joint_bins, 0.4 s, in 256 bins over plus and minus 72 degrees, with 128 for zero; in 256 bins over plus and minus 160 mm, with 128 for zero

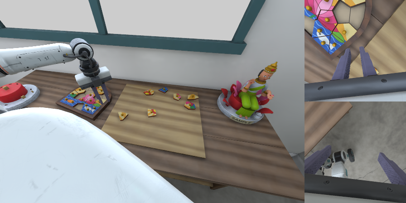R joints -3 106 14 126 -70 89 -117, 321 -366 184, 0 0 -100, -42 -91 0, 128. L joints 85 98 -89 115 -92 86 87, 318 483 71, 0 1 -100, 94 -34 0, 24. Torso joints 326. Base. Head 36 47. Camera 135 46 494, 55 40 -73, 58 -81 0

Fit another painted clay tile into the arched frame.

128 128 128 128 128 128 128 255 123 114 129 145 123 127 130 48 128 128 128 128 128 128
